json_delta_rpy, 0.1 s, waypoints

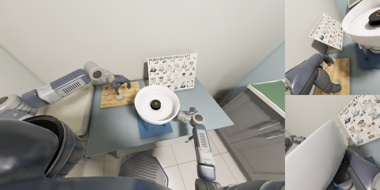R 403 6 138, -42 90 -14, 91 42 0, 15, tips 14 27 124, 15 68 125, 7 46 63, -10 43 56, -22 42 51. L 484 238 184, -1 0 -100, -84 54 1, 70, tips 15 -4 125, 24 -89 125, 7 -89 125, -10 -41 65, -21 -39 59. Base. Head 13 52. Camera 106 18 660, 60 14 -79, 23 -97 0

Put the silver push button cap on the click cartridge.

{"right": {"position": {"x": 0.3, "y": 0.5, "z": -0.6}, "rotation": {"roll": -0.1, "pitch": -0.2, "yaw": -0.2}, "grip": 0.00, "thumb": {"thumb_x": -0.5, "thumb_y": 15.9, "thumb_z": -4.1}, "index": {"index_x": 2.6, "index_y": -16.5, "index_z": -5.1}, "middle": {"middle_x": 0.0, "middle_y": -0.7, "middle_z": 0.8}, "ring": {"ring_x": -0.2, "ring_y": -0.2, "ring_z": -0.1}, "little": {"little_x": 0.3, "little_y": 0.0, "little_z": -0.1}}, "left": {"position": {"x": 21.3, "y": 33.1, "z": -43.8}, "rotation": {"roll": -0.1, "pitch": 0.0, "yaw": 0.7}, "thumb": {"thumb_x": 0.0, "thumb_y": 0.3, "thumb_z": 0.0}, "index": {"index_x": 0.0, "index_y": -0.2, "index_z": 0.0}, "middle": {"middle_x": 0.0, "middle_y": -0.2, "middle_z": 0.0}, "ring": {"ring_x": 0.0, "ring_y": 0.0, "ring_z": -0.2}, "little": {"little_x": 0.2, "little_y": 0.0, "little_z": 0.1}}, "base": {"forward": -0.2, "left": -0.1, "turn_left": 0.0}, "head": {"pan": 0.1, "tilt": -0.4}}
